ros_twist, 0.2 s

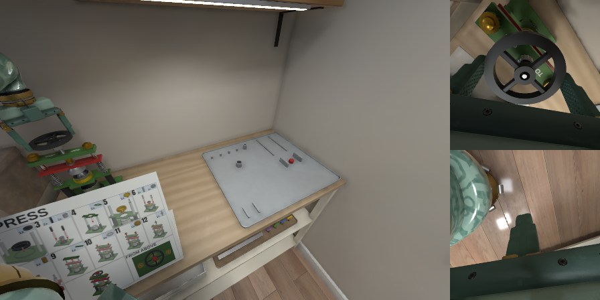R 151 -289 466, 19 -5 -98, 66 -73 17, 0. L 334 720 1143, -1 0 -100, 99 -14 -1, 101. Base. Head 20 38. Camera 134 30 1425, 74 27 -61, 34 -94 0

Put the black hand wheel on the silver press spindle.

right_twist: {linear: {x: 0.000, y: 0.000, z: 0.000}, angular: {x: 0.00, y: 0.00, z: 0.00}}
right_gripper: {position: 0.000}
left_twist: {linear: {x: 0.001, y: 0.001, z: -0.013}, angular: {x: 0.00, y: 0.00, z: 0.00}}
left_gripper: {position: 0.097}
cmd_vel: {linear: {x: 0.000, y: 0.000}, angular: {z: 0.00}}
head: {pan: 0.00, tilt: 0.00}
